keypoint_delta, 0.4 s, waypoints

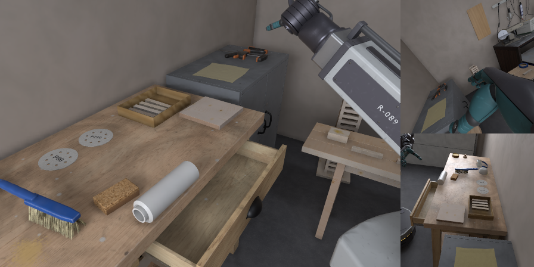R 265 193 951, -35 40 84, 92 0 38, 93, tips 15 -10 122, 21 103 119, 4 105 123, -13 105 119, -28 101 98. Camera 1470, 0 52 85, 100 0 0

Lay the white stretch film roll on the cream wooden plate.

R486505497497508493494500500t500504501i500498501m500499500r500495500l500497502
